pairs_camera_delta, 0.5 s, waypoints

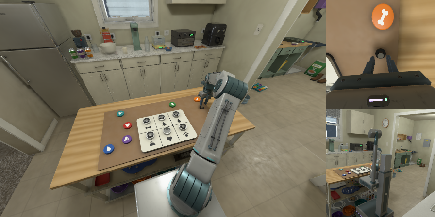R 332 -42 900, 0 73 68, 96 -19 22, 34. Base. Camera 651, 0 -72 -69

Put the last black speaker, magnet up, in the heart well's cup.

position x=+0 y=+21 z=+20 rotation rx=+0.1 ry=+0.1 rz=+0.0 | base forward=+0 left=+0 turn_left=+0.0
